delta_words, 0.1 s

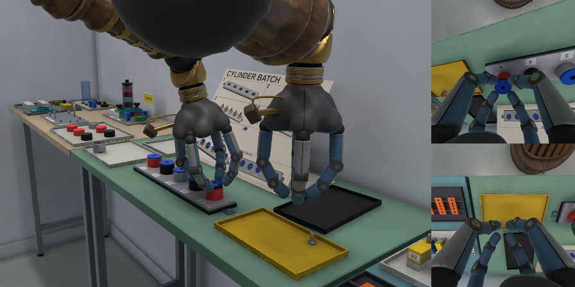R 143 257 660, 0 100 0, 16 0 99, 23, tips 0 -21 179, 21 0 178, 0 21 178, -21 0 179. L -2 312 854, 23 97 -2, -89 22 39, 36, tips 0 28 178, 28 0 178, 0 -28 178, -28 0 178. Base. Camera 371, 0 26 97, 100 -1 0

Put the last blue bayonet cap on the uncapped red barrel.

R right 0 close 1i500500500m500499500r500500500 L left 2 down 2 tipleft 1 close 4t500499500i498501499m500502500r502500500 B500500500
